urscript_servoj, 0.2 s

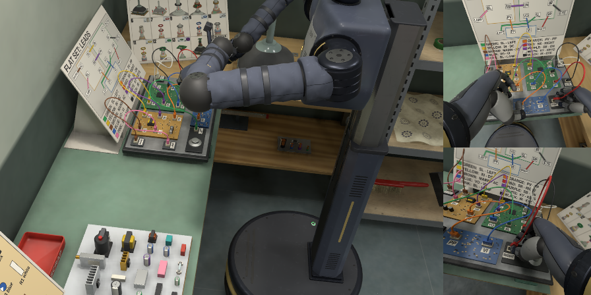R joints 29 76 -76 117 -5 -29 111, 426 -282 829, 13 38 -92, 98 -16 7, 0, tips 15 37 124, 16 58 125, 7 44 74, -10 40 66, -21 39 60. L joints 81 12 -101 109 -134 70 -47, 434 -123 956, -15 -52 -84, -93 -21 29, 14, tips 17 -26 106, 17 -67 108, 7 -43 74, -10 -40 66, -22 -39 60. Torso joints 755. Base. Camera 308 1279 1899, 1 -76 -65, -99 -8 7
servoj([0.5004, 1.3227, -1.3279, 2.0464, -0.0800, -0.5108, 1.9446]) # right
rq_move(255) # right
set_thumb([0.015, 0.037, 0.124]) # right
set_index([0.016, 0.058, 0.125]) # right
set_middle([0.007, 0.044, 0.074]) # right
set_ring([-0.010, 0.040, 0.066]) # right
set_little([-0.021, 0.039, 0.060]) # right
servoj([1.4057, 0.2052, -1.7670, 1.9080, -2.3452, 1.2209, -0.8145]) # left
rq_move(217) # left
set_thumb([0.017, -0.026, 0.106]) # left
set_index([0.017, -0.067, 0.108]) # left
set_middle([0.007, -0.043, 0.074]) # left
set_ring([-0.010, -0.040, 0.066]) # left
set_little([-0.022, -0.039, 0.060]) # left
set_torso([0.755])
set_base([0.000, 0.000, 0.0000])

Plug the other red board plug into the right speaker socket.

servoj([0.4991, 1.3221, -1.3281, 2.0463, -0.0820, -0.5107, 1.9461]) # right
rq_move(254) # right
set_thumb([0.015, 0.040, 0.124]) # right
set_index([0.016, 0.057, 0.125]) # right
set_middle([0.006, 0.044, 0.074]) # right
set_ring([-0.010, 0.041, 0.066]) # right
set_little([-0.021, 0.039, 0.059]) # right
rq_move(218) # left
set_thumb([0.017, -0.026, 0.107]) # left
set_index([0.018, -0.067, 0.107]) # left
set_little([-0.021, -0.039, 0.060]) # left
set_base([0.000, 0.000, 0.0003])
